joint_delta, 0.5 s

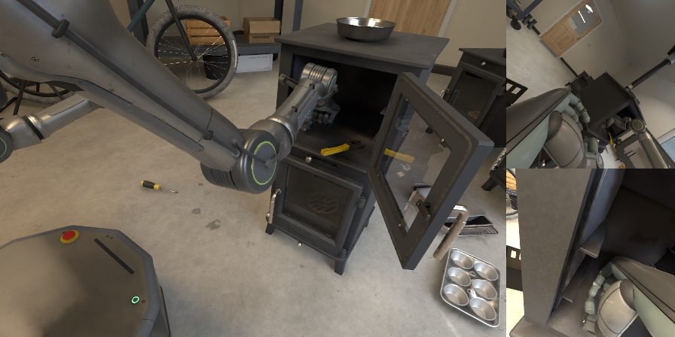R joints 35 15 69 22 -60 9, 812 -265 506, 9 21 -97, 100 -2 9, 2, tips 21 41 128, 22 68 131, 8 53 83, -12 49 74, -26 48 67. L joints 5 4 96 86 -52 14, 580 72 603, 0 -100 0, -100 0 1, 19, tips 20 -30 128, 20 -82 130, 7 -51 88, -12 -48 78, -26 -47 71. Torso joints 462. Camera 55 -580 921, 66 46 -59, 59 -81 3

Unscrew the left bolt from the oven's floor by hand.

R500499498500501499498t495511496i504490495m500500500r500500500l500500500 L500500500500500500501t500500500i500500500m500500500r500500499l500500499
